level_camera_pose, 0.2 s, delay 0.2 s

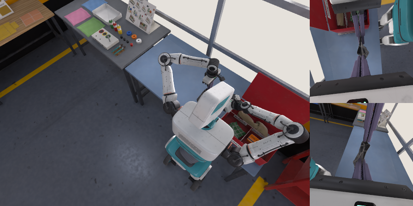R 348 1205 684, -52 59 61, 73 -6 68, 3. L 304 1141 737, 9 100 -1, -71 6 -70, 3. Base. Camera 1489, -7 87 48, 100 8 0
R587801421448559561573494568003 L576785434509600499429506430003 B500500500

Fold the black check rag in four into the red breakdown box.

R591792419462577551572490568000 L577781435514599498429509430005
